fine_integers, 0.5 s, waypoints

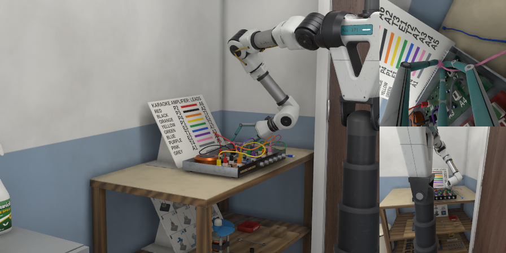R -70 -695 897, 25 -84 -48, -13 46 -88, 6, tips 0 -20 199, 4 2 200, -4 2 200. Base. Camera 1673 1066 1345, -64 -76 -15, -76 64 0
-7027,-69456,89695,-3683,25561,-15166,640,0,-1980,19926,448,167,20006,-382,178,20018,0,0,0

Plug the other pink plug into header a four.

-6999,-69530,91536,-3686,25536,-15178,802,0,-959,19689,-903,-524,19443,1021,-605,19419,-42,-106,-1
